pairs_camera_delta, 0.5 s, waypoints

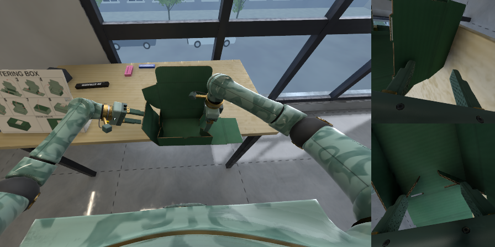R 96 -14 621, -10 55 83, 4 -83 55, 89. L -206 -25 605, 81 13 58, -56 48 67, 60. Base. Camera 1367, 0 -57 -82

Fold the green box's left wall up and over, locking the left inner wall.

R: position x=+2 y=+8 z=+11 rotation rx=-0.4 ry=+0.4 rz=-0.3 grip=+1 | L: position x=+69 y=-4 z=+0 rotation rx=+0.9 ry=-7.9 rz=+2.9 grip=+6 | base forward=+0 left=+0 turn_left=+0.0
